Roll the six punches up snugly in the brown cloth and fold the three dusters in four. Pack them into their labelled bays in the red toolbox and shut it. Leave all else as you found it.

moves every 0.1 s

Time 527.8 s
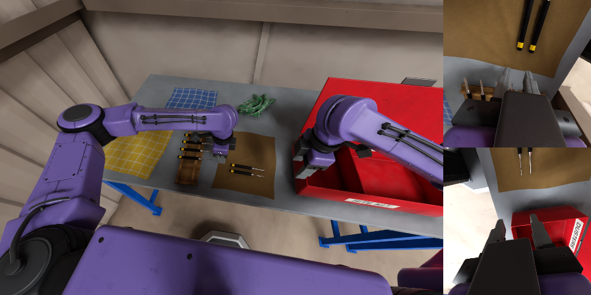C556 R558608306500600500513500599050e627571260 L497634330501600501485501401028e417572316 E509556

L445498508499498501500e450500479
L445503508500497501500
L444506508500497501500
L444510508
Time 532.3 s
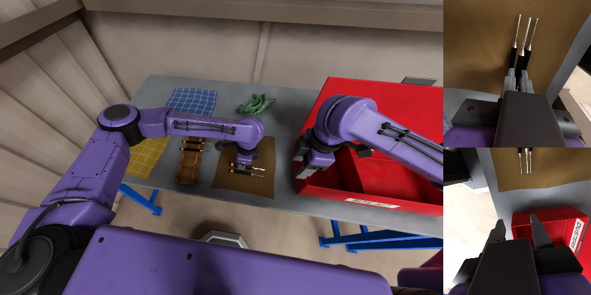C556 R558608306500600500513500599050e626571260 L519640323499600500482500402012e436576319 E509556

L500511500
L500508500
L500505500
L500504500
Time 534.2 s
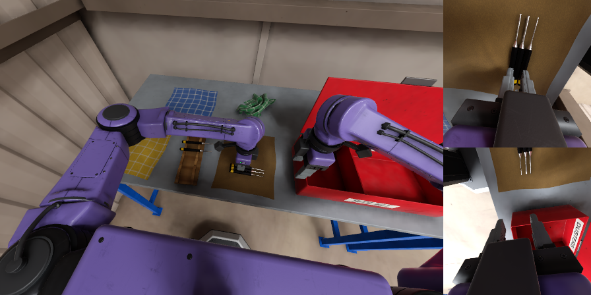C556 R558608306500600500513500599050e626571260 L517639324500600501482501402017e435575319 E509556

L485485507
L492493503
hold
hold
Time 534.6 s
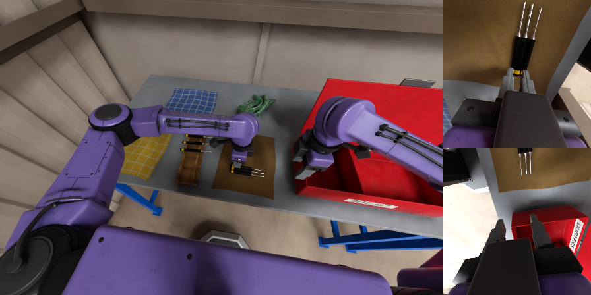C556 R558609306500600500513500599050e627571260 L515637325500600500482500402017e431575319 E509556

hold
L481496507500499500511
L462492515500498500500e463497494
L448490520500497500500
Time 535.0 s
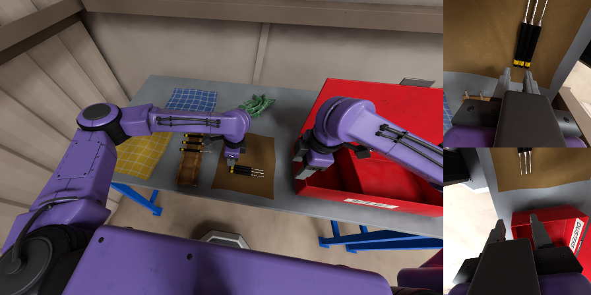C556 R558609306500600500513500599050e626571260 L506636328500600501483500401028e425574318 E509556

L446492520
L447496520500498500500e453499484
L448500520499497500500e456502482
L447503521e459504480
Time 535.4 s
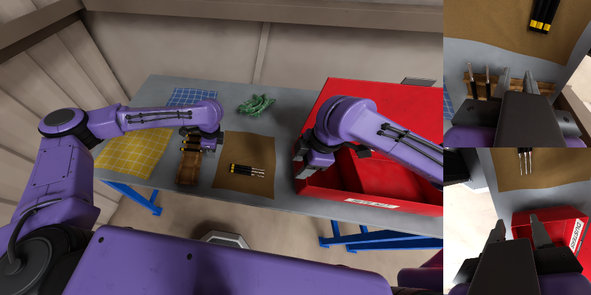C556 R558608306500600500513500599050e627571260 L490634335501600500486501401028e408573313 E509556

L447505521500497501500e463505479
L447509521
L451512519500498501500
L465515513
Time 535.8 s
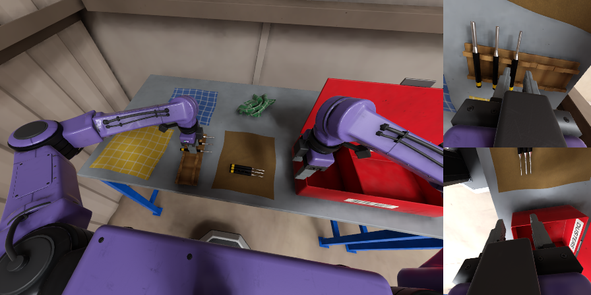C556 R558609306500600500513500599050e627571260 L468638343500600500489500401028e396575305 E509556

L482517507
L494516502
L499512501
L500508500
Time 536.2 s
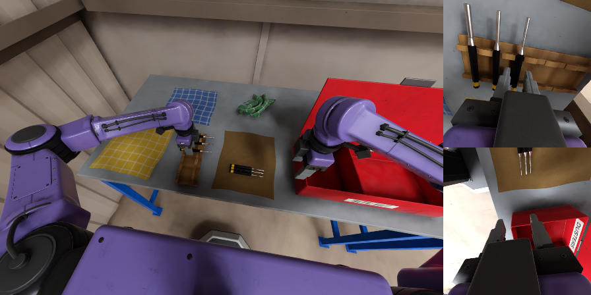C556 R558609306500600500513500599050e627571260 L465643344500600500490500401028e393576303 E509556

L500505499500499500500
hold
hold
hold
L500500500500500500493
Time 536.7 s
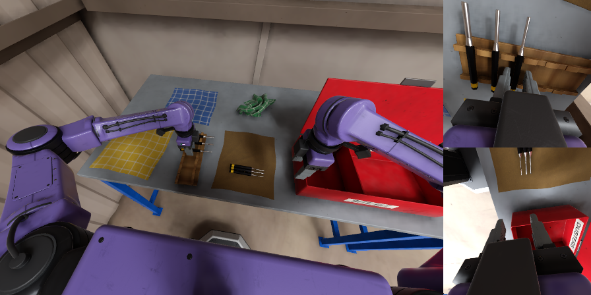C556 R558609306500600500513500599050e627571260 L465644344500600500490500400028e393577303 E509556

hold
L500500500500500500493
hold
L500500500500500500495
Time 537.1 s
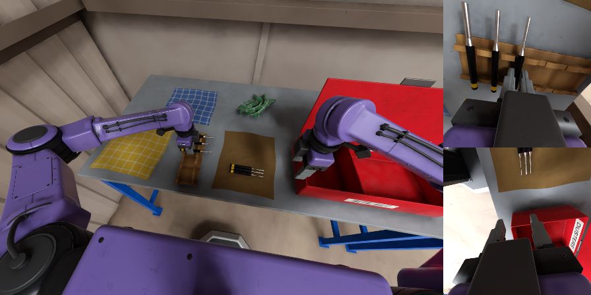C556 R558609306500600500513500599050e627571260 L465644344500600500490500400013e393577303 E509556

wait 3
L500500500500500500496
hold
hold
L500498500
L500495500
L500491500e498499499
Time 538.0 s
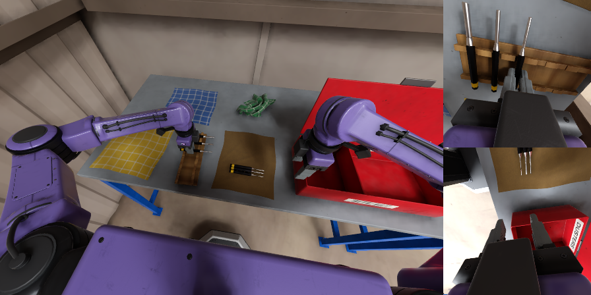C556 R558609306500600500513500599050e627571260 L465643344500600500490500400012e393577303 E509556

L502487499e499497500
L508484496500501500500e503496503
L518482493e508494507
L531486487500502500500e517495513
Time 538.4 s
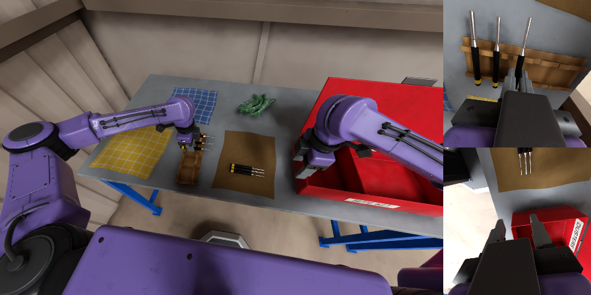C556 R558608306500600500513500599050e627571260 L467638343500600500490500401012e394574304 E509556

L542490483500502500500e525495518
L547494481500502500500e531496520
L548496480500502500500e535498520
L548498479500502500500e535499518
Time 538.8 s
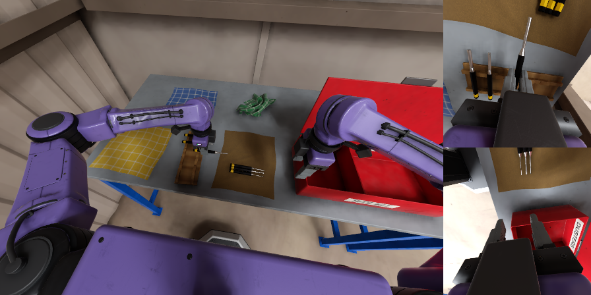C556 R558608306500600500513500599050e627571260 L484635336499600500487500401012e405573311 E509556

L548500479500502499500e538498517
L549502479500502499500e539500515
L549504480500503499500e541503513
L548506480e544504511
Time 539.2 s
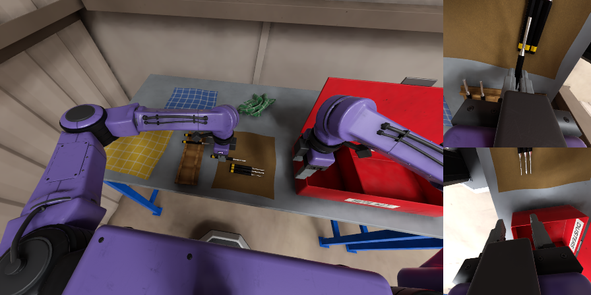C556 R558608306500600500513500599050e627571260 L502635329500600500485500401012e420573317 E509556

L546508480500502500500e542505508
L540511483500502500500
L531513487
L518514492501501499500
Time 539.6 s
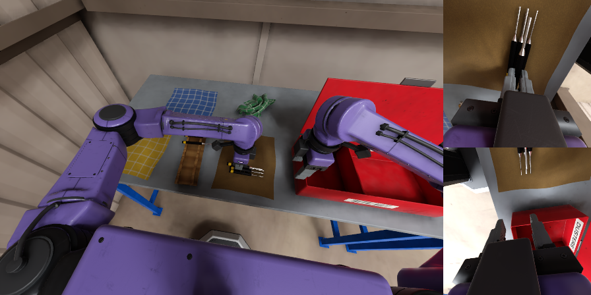C556 R558609306500600500513500599050e626571260 L517640322499600500482499402012e434575319 E509556

L507513497
L501511500
L499509500
L499506500
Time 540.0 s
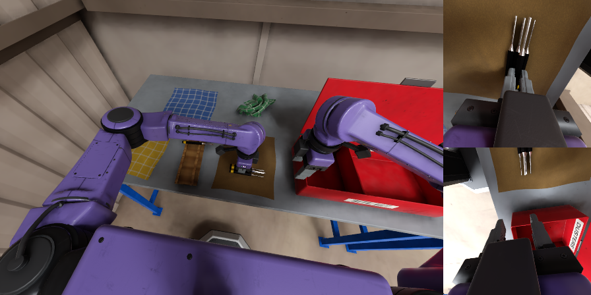C556 R558609306500600500513500599050e627571260 L519644322500600500482500402012e436578319 E509556

hold
L500501500
hold
hold
L500500500500500500510
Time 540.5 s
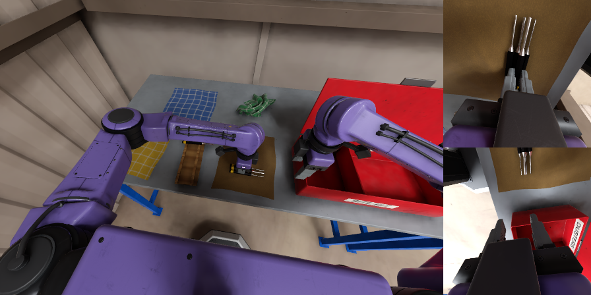C556 R558609306500600500513500599050e627571260 L519645322500600500482500402012e436578319 E509556

L500500500500500500505
hold
hold
hold
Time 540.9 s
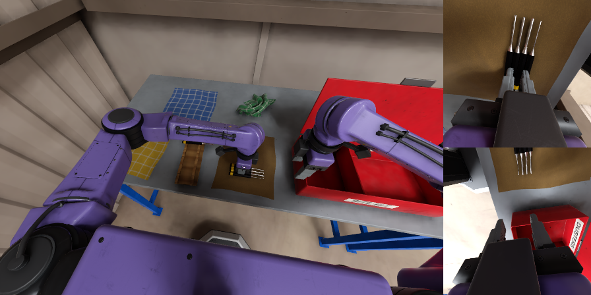C556 R558609306500600500513500599050e627571260 L519645322500600500482500402017e436578319 E509556

hold
L500498500
L500496500
L500491500e498499500
L498487500
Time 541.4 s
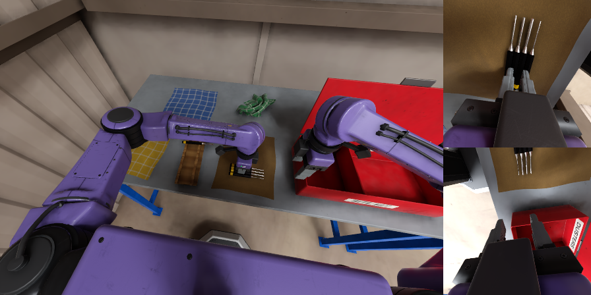C556 R558609306500600500513500599050e627571260 L519644322500600500482500402017e436577319 E509556

L489482506
L481480511500499500500
L483485510
L491493505
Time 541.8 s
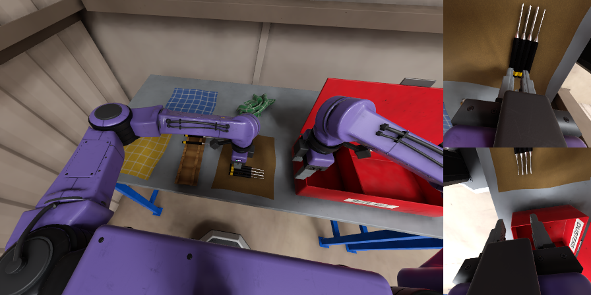C556 R558609306500600500513500599050e627571260 L514637325500600500483501402017e431574319 E509556

hold
hold
hold
L482496511500499500511e484500498
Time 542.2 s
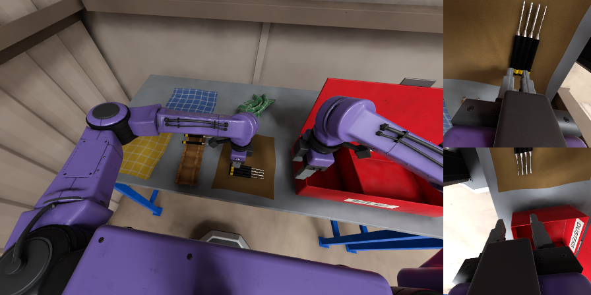C556 R558609306500600500513500599050e626571260 L514637325500600500483500402017e430574319 E509556

L464492522e466500494
L451491530500498500500e457499491
L450493530499498500500e459498489
L450498530500497500500e461500487
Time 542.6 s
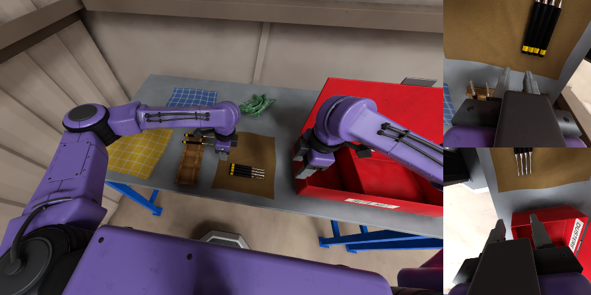C556 R558608306500600501513500599050e627571260 L501634332500600500484500401028e417573316 E509556

L451499531500497500500e464501486
L451502530e467504485
L450505530500498501500e471506485
L450508530500498501500
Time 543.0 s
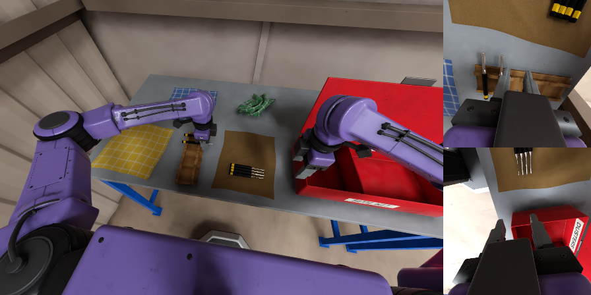C556 R558608306500600500513500599050e627571260 L481634345500600500487500401028e404574310 E509556

L453512529500497501500
L466514521
L480517512
L492516505
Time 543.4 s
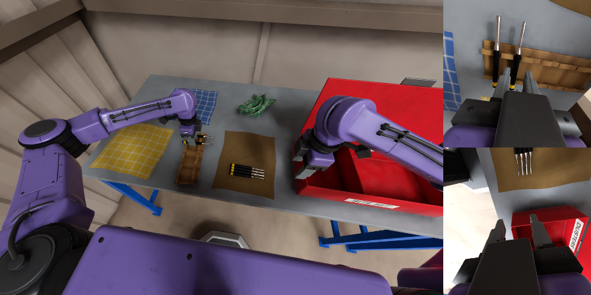C556 R558609306500600500513500599050e627571260 L467640353500600500490500401028e398576306 E509556

L498513502
L500508500
L500505499
hold
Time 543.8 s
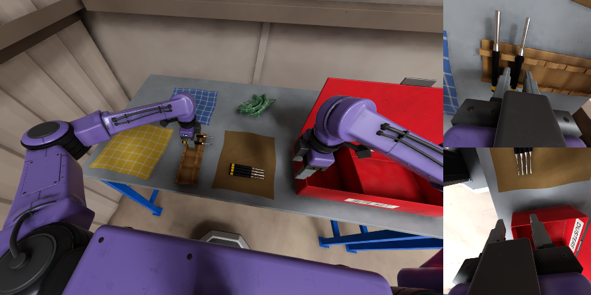C556 R558609306500600500513500599050e627571260 L467643354500600500490500400028e398577306 E509556

L500501500
hold
hold
L500500500500500500493
hold
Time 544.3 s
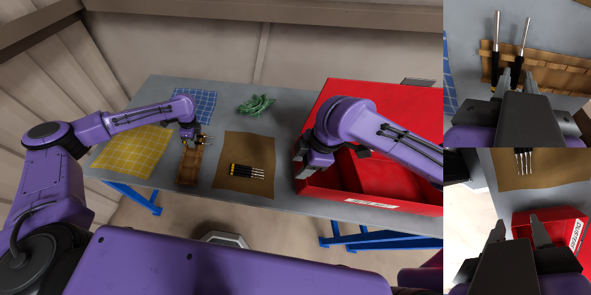C556 R558609306500600500513500599050e627571260 L467644354500600500490500400020e398577306 E509556

L500500500500500500493
hold
L500500500500500500495
hold
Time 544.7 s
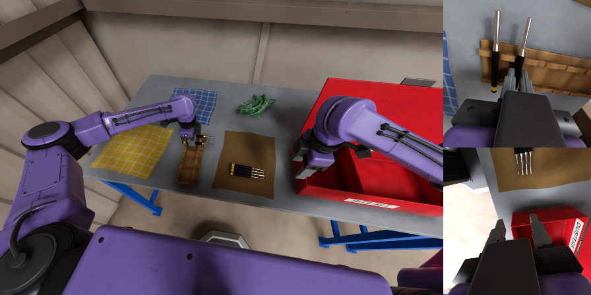C556 R558609306500600500513500599050e627571260 L467644354500600500490500400012e398577306 E509556

hold
hold
L500500500500500500496
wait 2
L500498500
L500496500e500502500
L500491500
L501488499
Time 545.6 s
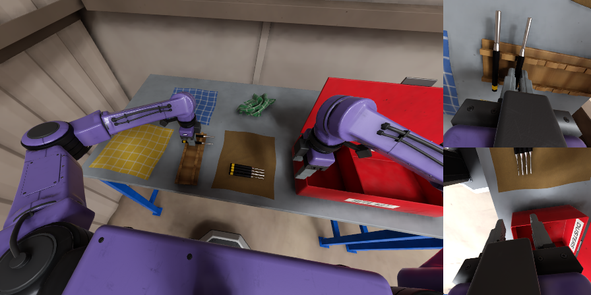C556 R558608306500600500513500599050e627571260 L467642354500600500490500401012e398577306 E509556

L505484496
L512483492
L524486485500501500500
L535490479500502500500e516498510
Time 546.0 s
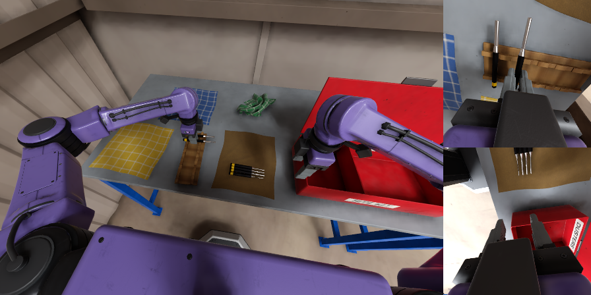C556 R558608306500600500513500599050e627571260 L471636351500600500490500401012e400574308 E509556

L541494476500502500500
L543495474500502500500
L543497474500502499500
L543498474500502499500e528497513
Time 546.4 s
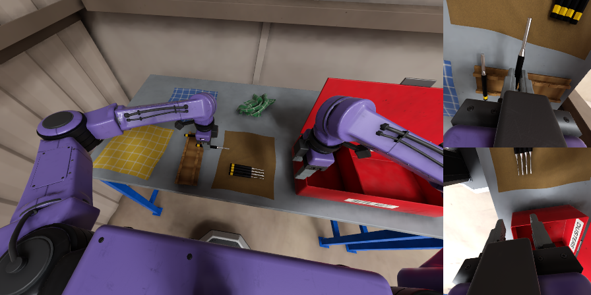C556 R558609306500600500513500599050e627571260 L486635342499600500487500401012e408574312 E509556

L543500474499502499500e529500512
L542502474500502500500e534501512
L542503474500502500500e533503510
L542505475500502500500
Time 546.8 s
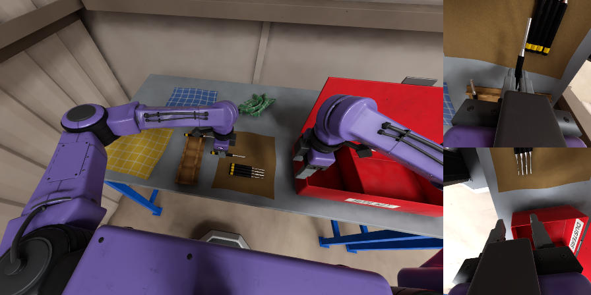C556 R558608306500600500513500599050e627571260 L500635334500600500485500401012e420573317 E509556

L542507475500502499500
L540510475500502499500e536506505
L532512480500502499500
L522513486
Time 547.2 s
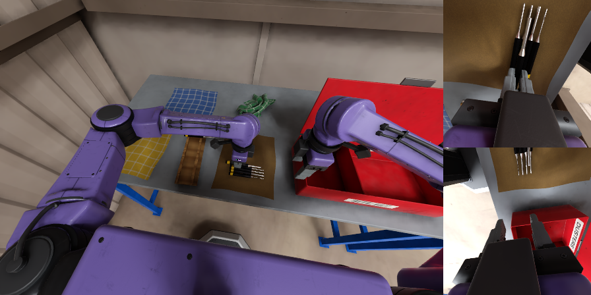C556 R558609306500600500513500599050e627571260 L516639324500600500482500402012e433576319 E509556

L511513493
L504512497
L500510500
L500508501
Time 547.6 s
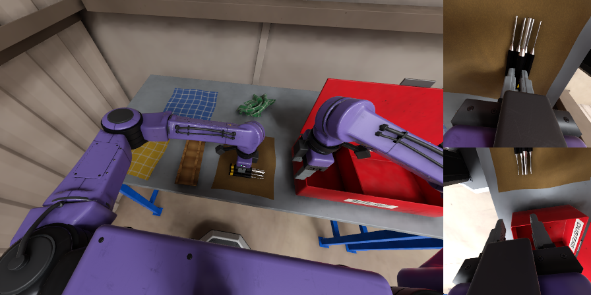C556 R558609306500600500513500599050e627571260 L519644322500600500482500402012e436578319 E509556

L500505500
L500503500
hold
hold
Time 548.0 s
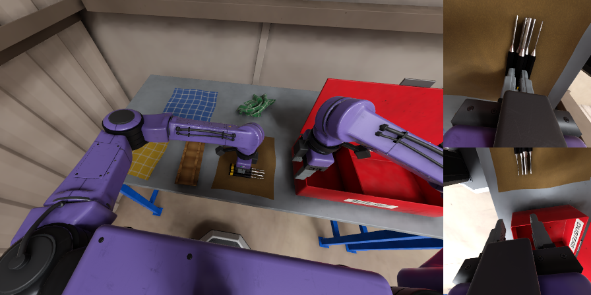C556 R558609306500600500513500599050e627571260 L519646322500600500482500402012e436579319 E509556

hold
L500500500500500500510
L500500500500500500505
hold
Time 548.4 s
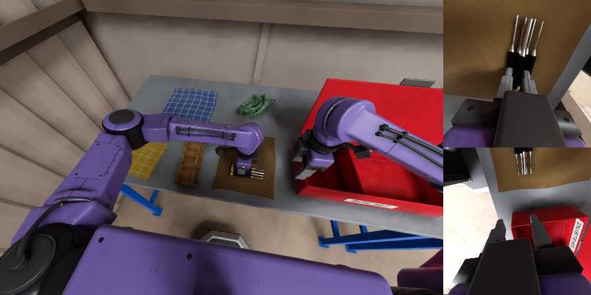C556 R558609306500600500513500599050e627571260 L519646322500600500482500402021e436579319 E509556

hold
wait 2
L500498499
L500496499
L500492500
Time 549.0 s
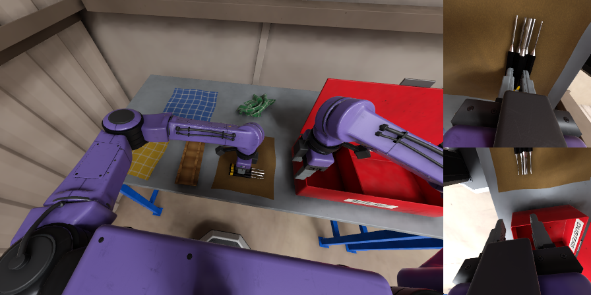C556 R558609306500600500513500599050e627571260 L519645322500600500482500402017e436579319 E509556

L499488501e500494501
L493482506e494492501
L487480510e487492500
L488485510
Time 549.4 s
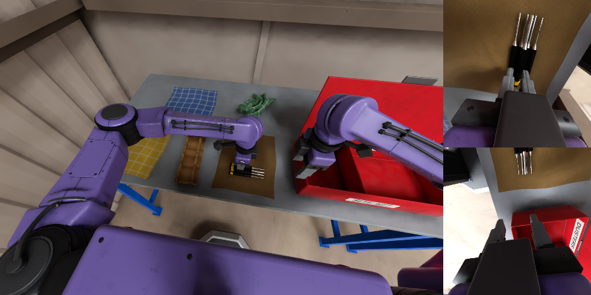C556 R558607306500600500513500599050e626571260 L517638324500600500482500402017e433574319 E509556

hold
hold
hold
hold
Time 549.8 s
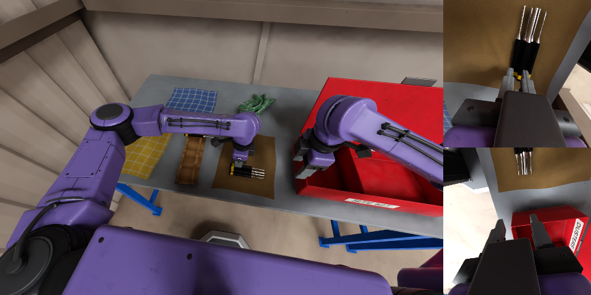C556 R558608306500600500513500599050e627571260 L516637325500600500482500402017e432574319 E509556

hold
L484495512500499500511
L469491524500498500500e472497496
L458490534500497500500e464497494
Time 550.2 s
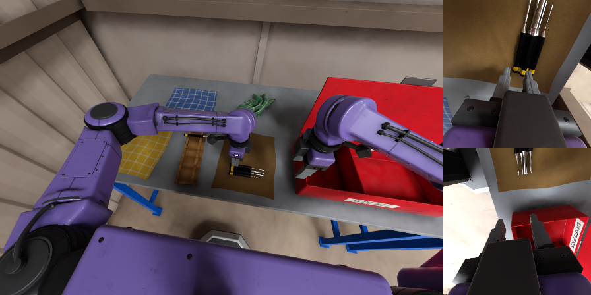C556 R558608306500600500513500599050e626571260 L511636329500600500483500401028e427574319 E509556

L456492534e464500492
L456495535500498501500
L457496535500498501500
L457500535e472500490
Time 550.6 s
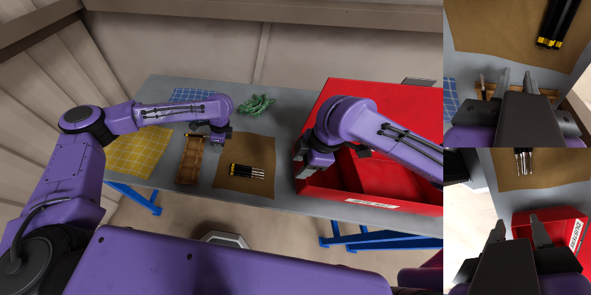C556 R558608306500600500513500599050e627571260 L495633342500600500486500401028e416573315 E509556

L457502534500498500500e475504490
L456504534500497500500e476506489
L456506535e480506490
L457510534501498500500e483506491
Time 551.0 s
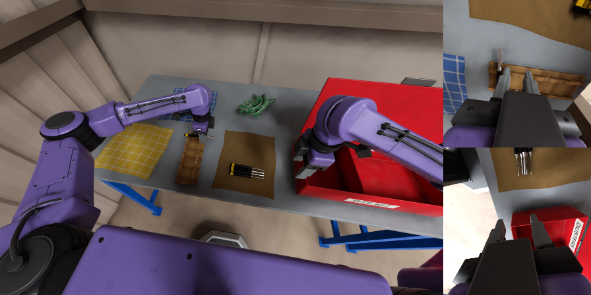C556 R558608306500600500513500599050e627571260 L479635355500600499488500401028e407575312 E509556

L461512532501498501500e488507493
L473514522
L486515511
L497515503
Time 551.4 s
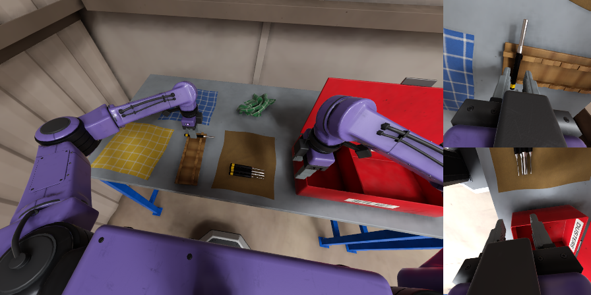C556 R558608306500600500513500599050e627571260 L468640363500600500490500400028e404577310 E509556

L500512500500500500500
L501507500
L500505500
hold
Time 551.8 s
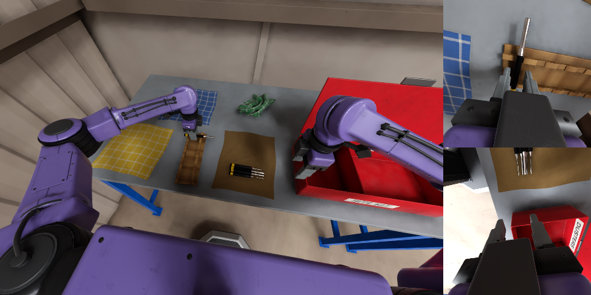C556 R558608306500600500513500599050e627571260 L468643364500600500490500400028e404579310 E509556

hold
hold
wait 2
L500500499500500500493
hold
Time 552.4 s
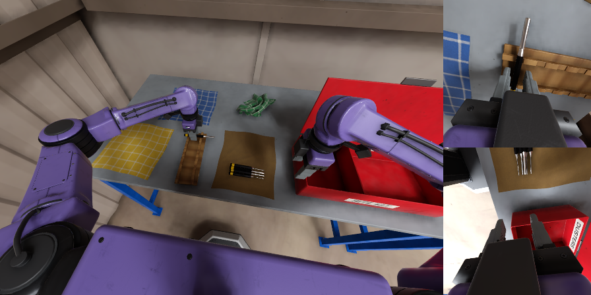C556 R558608306500600500513500599050e627571260 L468644364500600500490500400021e404579310 E509556

L500500500500500500493
hold
L500500500500500500495
hold
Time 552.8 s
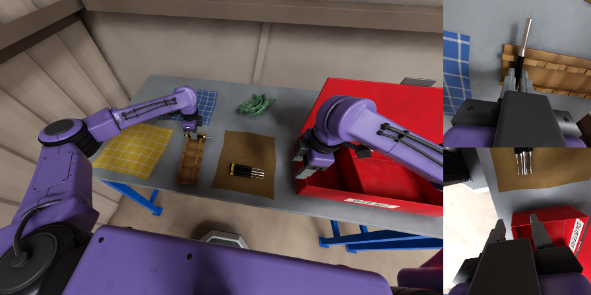C556 R558608306500600500513500599050e627571260 L468644364500600500490500400012e404579310 E509556

hold
hold
L500500500500500500496
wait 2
L500498500
L500496500
L500491500
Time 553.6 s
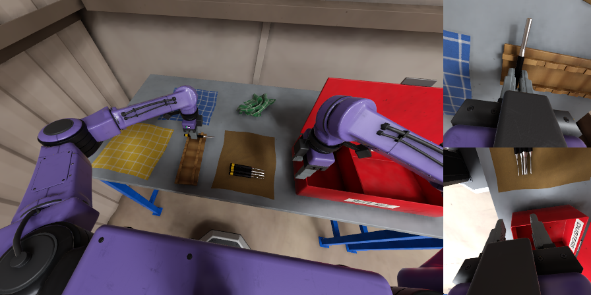C556 R558608306500600500513500599050e627571260 L468643364500600500490500400012e404579310 E509556

L501487499
L506483495
L513481490e501494501
L524484482500501500500e508495505
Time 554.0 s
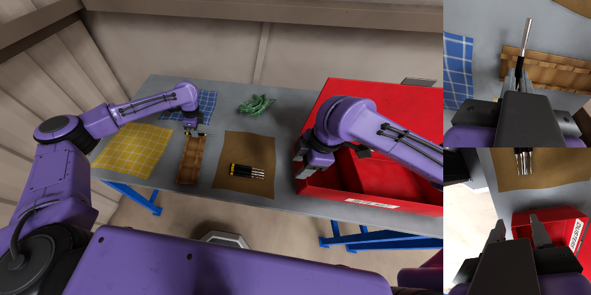C556 R558608306500600500513500599050e627571260 L471637361500600500490500400012e404576310 E509556

L533487476500502500500e511497506
L540492471
L542494469500502500500
L542496469500502500500
